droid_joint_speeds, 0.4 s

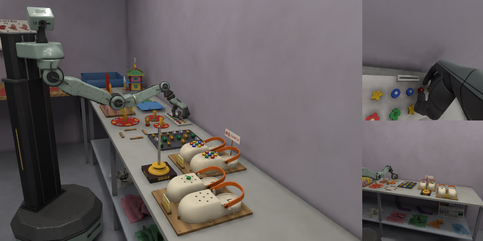R joints -45 57 52 -21 -79 34, 690 533 21, 0 0 -100, 99 16 0, 13, tips 22 34 128, 24 79 130, 8 52 89, -13 48 79. Torso joints 443. Base. Camera 1324 -1261 667, -31 89 -33, 94 34 4

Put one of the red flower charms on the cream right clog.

[0.00, -0.01, -0.01, 0.00, 0.02, 0.01, 0.91, 0.000, 0.008, 0.000, 0.000, -0.009, 0.000, 0.000, 0.000, 0.000, 0.000, 0.000, 0.000, 0.000, 0.000, 0.000, 0.000]
